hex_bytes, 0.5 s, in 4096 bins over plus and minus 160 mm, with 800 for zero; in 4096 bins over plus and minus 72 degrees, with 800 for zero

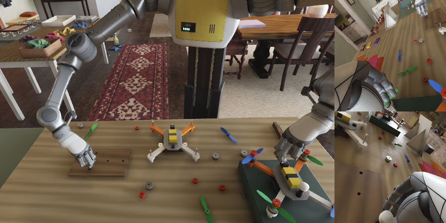R -348 650 547, 0 100 0, 85 0 -53, 20, tips 15 31 135, 26 67 136, 7 67 136, -11 44 71. L 360 493 431, 0 100 -1, 88 0 47, 31, tips 15 -27 134, 25 -74 135, 7 -74 135, -11 -44 71. Base. Camera 1532, -2 59 80, 100 3 0

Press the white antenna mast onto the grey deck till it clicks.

80A7FA7A6800800800FA08199147A37ED7877D27FB7AE7C88008007BF800800800800800800B4B800800800800800800800800800800800800800800800
